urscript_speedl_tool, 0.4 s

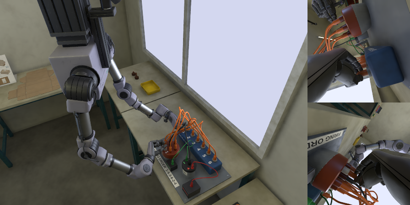R 3 1018 818, 86 7 50, -50 1 87, 4, tips 13 35 124, 21 55 125, 5 52 127, -12 43 56, -28 40 51. L 166 1053 992, 96 21 -19, 16 15 98, 8, tips 11 -35 124, 21 -58 126, 5 -58 126, -12 -43 56, -28 -40 51. Base. Camera 1983, -4 64 77, 100 6 0

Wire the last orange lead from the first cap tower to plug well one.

speedl(in_tool([-0.002, -0.003, 0.003, 0.00, 0.00, 0.00]), a=5) # right
rq_move(255) # right
set_thumb([0.000, -0.002, 0.002]) # right
set_index([0.000, 0.000, 0.000]) # right
set_middle([0.000, 0.003, 0.003]) # right
set_ring([0.000, 0.000, 0.000]) # right
set_little([0.000, 0.000, 0.000]) # right
speedl(in_tool([-0.009, -0.005, 0.001, 0.02, -0.02, 0.00]), a=5) # left
rq_move(255) # left
set_thumb([0.000, 0.000, 0.000]) # left
set_index([0.000, 0.000, 0.000]) # left
set_middle([0.000, 0.000, 0.000]) # left
set_ring([0.000, 0.000, 0.000]) # left
set_little([0.000, 0.000, 0.000]) # left
set_base([0.000, 0.000, 0.000])
